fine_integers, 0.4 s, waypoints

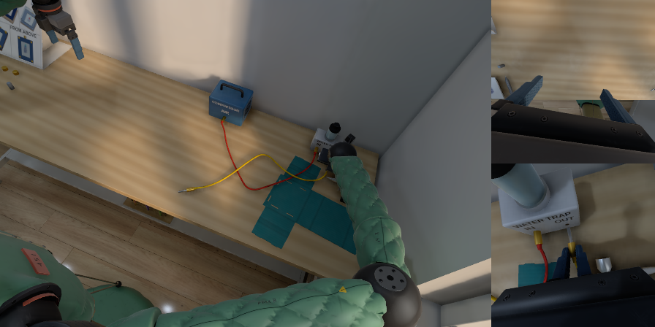R 988 -414 32, 48 11 -87, 23 -97 0, 13. L 628 463 306, 0 0 -100, 0 -100 0, 110. Base. Camera 211 -423 952, 51 24 -82, 56 -82 11
98806,-41368,3234,-29619,-3390,-7835,1255,62757,46269,30600,31404,10,-36,11000,0,0,0

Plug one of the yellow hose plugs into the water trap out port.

100107,-40989,3251,-29611,-3394,-7852,25,62751,46286,30595,31398,9,-52,11000,6,2,0
